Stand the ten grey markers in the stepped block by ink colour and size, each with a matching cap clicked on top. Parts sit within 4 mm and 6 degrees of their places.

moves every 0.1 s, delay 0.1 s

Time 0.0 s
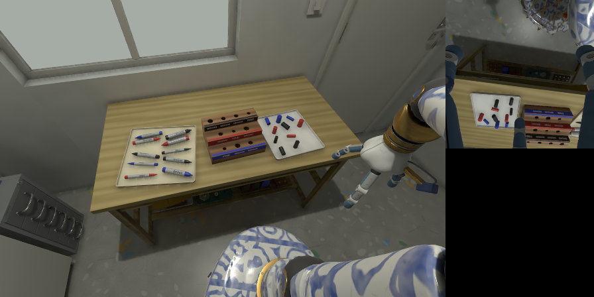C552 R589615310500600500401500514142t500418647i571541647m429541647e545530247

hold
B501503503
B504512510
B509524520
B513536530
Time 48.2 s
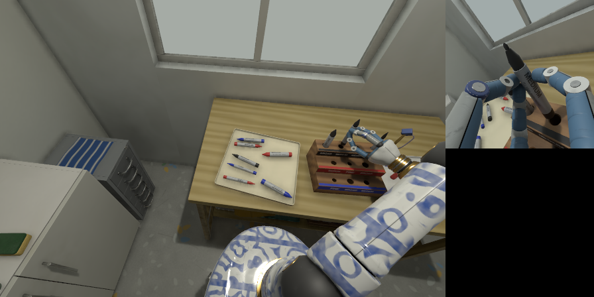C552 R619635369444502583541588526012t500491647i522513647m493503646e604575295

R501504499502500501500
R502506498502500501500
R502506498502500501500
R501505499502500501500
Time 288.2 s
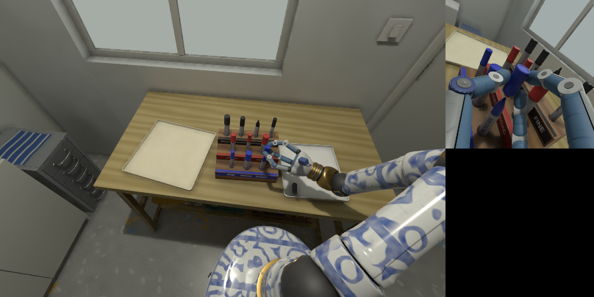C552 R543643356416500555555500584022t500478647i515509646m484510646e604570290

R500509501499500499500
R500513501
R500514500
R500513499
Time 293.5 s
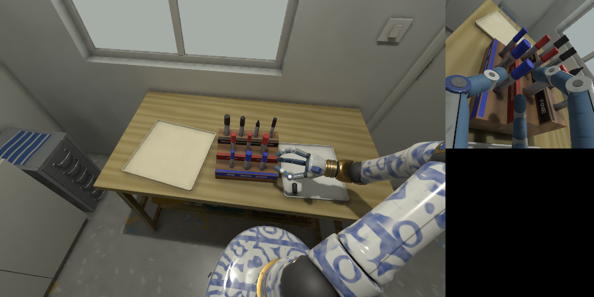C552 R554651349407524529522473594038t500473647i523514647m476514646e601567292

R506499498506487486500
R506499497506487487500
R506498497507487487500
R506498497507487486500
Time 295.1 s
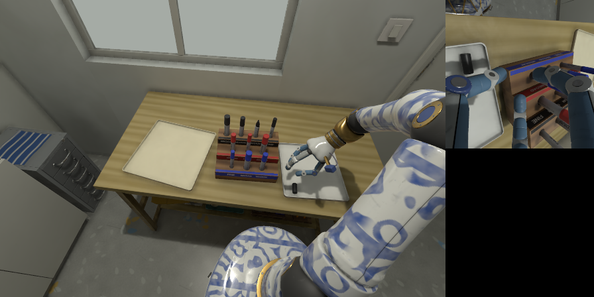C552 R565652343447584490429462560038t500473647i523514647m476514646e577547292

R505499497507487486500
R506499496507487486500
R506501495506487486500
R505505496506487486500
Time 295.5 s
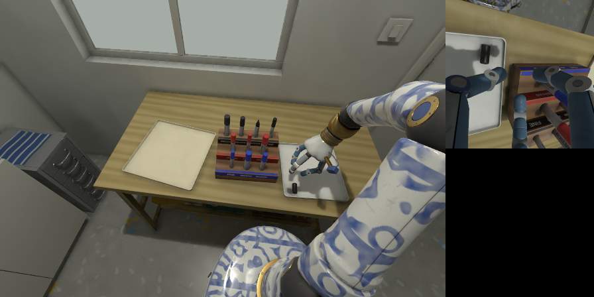C552 R568652342467594490413473542038t500473647i523514647m476514646e570542288

R505512496507487487500
R506522496507487487500
R506531496506488486500
R504534497506488486500
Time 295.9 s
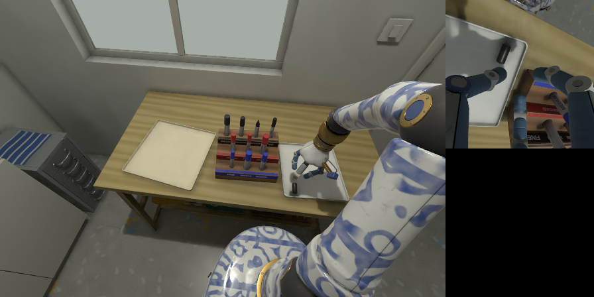C552 R571660340486599494403488523038t500473647i523514647m476514646e566541289

R503532497506489488500
R502524497504492491500
R500514498503496495500
R500506500
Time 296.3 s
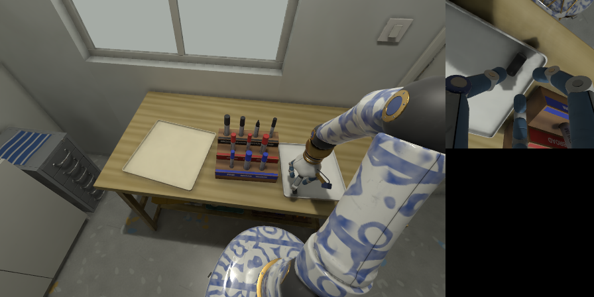C552 R572671339499600500401499510038t500473647i523514647m476514646e564542293

R500502500
hold
hold
hold
R500502500
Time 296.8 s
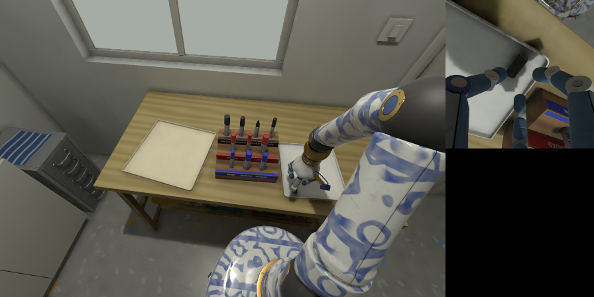C552 R572671339500600500401500510038t500473647i523514647m476514646e564543293

R500504501
R500506501
R500506501
R500506500
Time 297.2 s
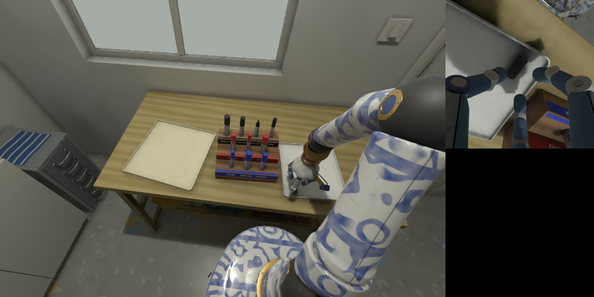C552 R572673340500600500401500510038t500473647i523514647m476514646e565544295

R500506500
R500506500
R500505501
R500505501
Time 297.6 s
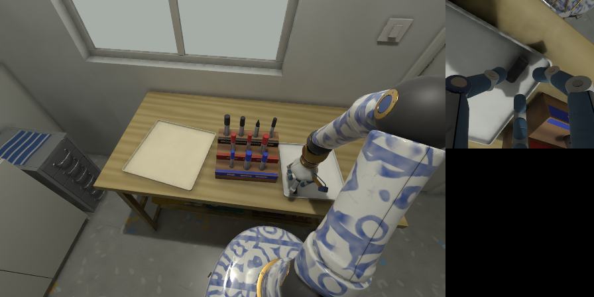C552 R572676340500600500401500510038t500473647i523514647m476514646e565545297

R500506500
R499506500
R499506500
R500505500
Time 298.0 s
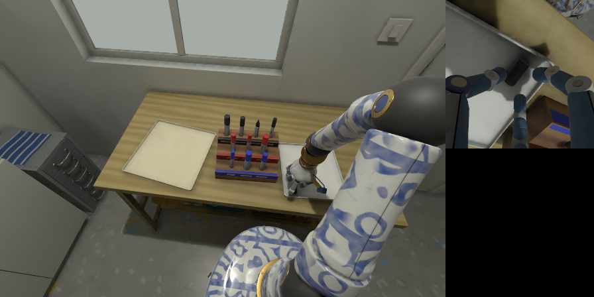C552 R572678340500600500401500510038t500473647i523514647m476514646e566546299

R500506500
R500506500
R500506500
R501505500
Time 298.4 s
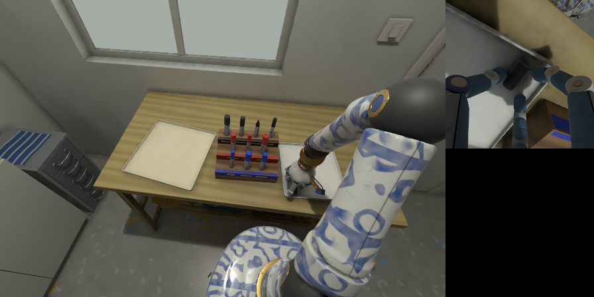C552 R572681340499600500401499510038t500473647i523514647m476514646e566548300

R500505500
R500504500
hold
hold
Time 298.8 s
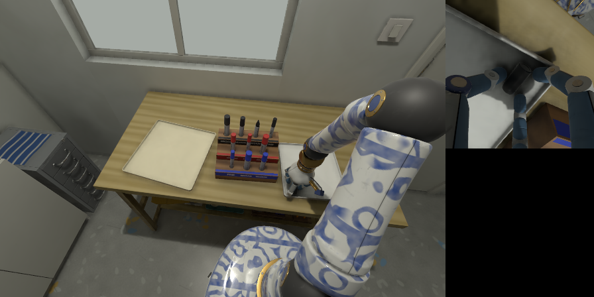C552 R572683340499600500401499510038t500473647i523514647m476514646e567549301

hold
Rt500505500i496497500m504498500
hold
Rt500506500i495497500m504497500
Rt500506500i495497500m504497500
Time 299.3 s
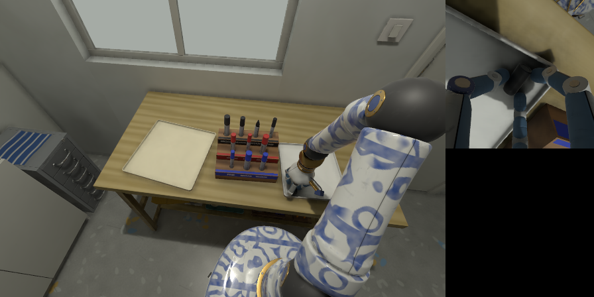C552 R572683340500600500401499510030t500478647i520511647m480512646e567549301

Rt500506500i495497500m504497500
Rt500502499i498499499m501499499
Rt500504497i495497497m505497497
hold
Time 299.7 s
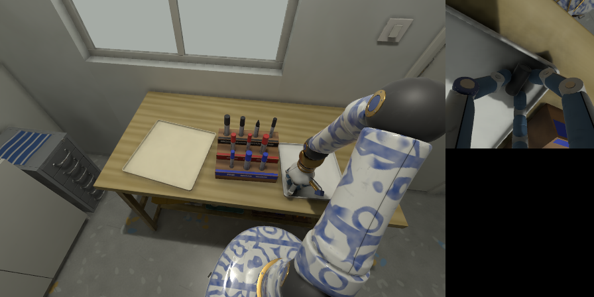C552 R572682340500600500401500510025t500479647i516510646m482511646e567549301

Rt500506498i496496498m505496498
Rm504496499
hold
hold
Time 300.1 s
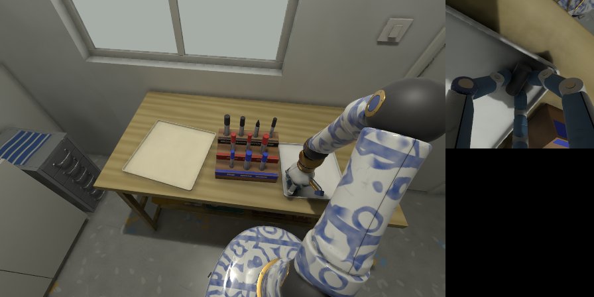C552 R572683340500600500401499510024t500480647i516510646m482512646e567549301

hold
R500494500i498497499m503495498
R500487500
R500475500
R499465501499502500500
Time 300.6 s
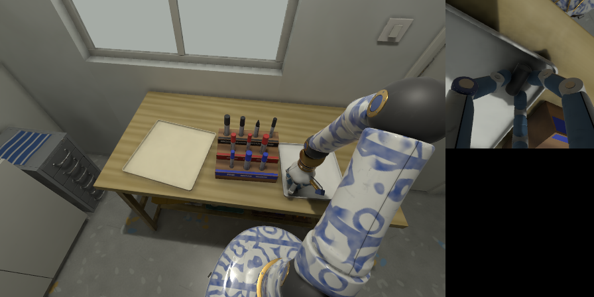C552 R572677340500600500401500510024t500479647i516510646m482511646e566546298

R497457504497506502500
R495453507494510505500
R493451512492513508500
R491452515491515509500
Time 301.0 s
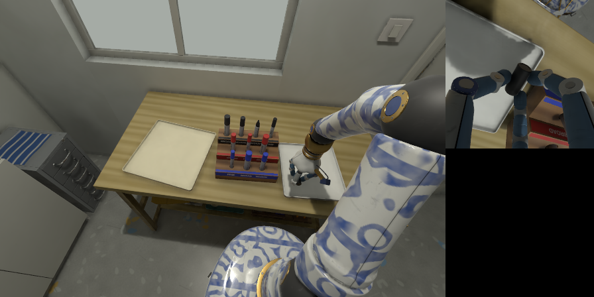C552 R570659343494600494403495523024t500479647i516510646m482511646e563540289

R489452517490515509500
R489453517490515509500i499497499m503495498
R489453517490515509500
R489453517489516510500
